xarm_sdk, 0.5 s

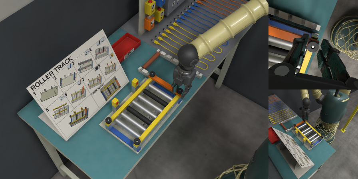R 590 -103 92, 1 0 -100, -99 16 0, 34. Base. Camera 424 652 1151, 27 -51 -82, -88 -47 0
arm.set_servo_cartesian([590.5, -103.0, 92.1, -179.7, 0.1, -99.0])
arm.set_gripper_position(256)
base.move(0.0, 0.0, 0.0)

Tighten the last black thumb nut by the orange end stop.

arm.set_servo_cartesian([591.4, -104.0, 91.9, -179.6, 0.0, -57.6])
base.move(0.1, 0.1, 0.0)
